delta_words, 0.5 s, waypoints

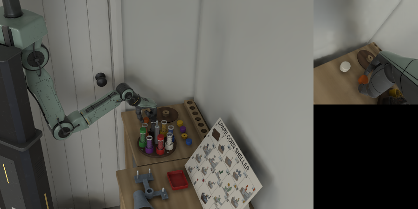R -41 1386 1774, 3 100 2, 86 -3 52, 17, tips 20 31 149, 20 82 150, 8 52 89, -14 48 80. Base. Camera 1415, 1 59 81, 100 -1 0

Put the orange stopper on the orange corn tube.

R down 2 tipaway 0 close 17t501515496i502484496m500500496r500500496 B500500500
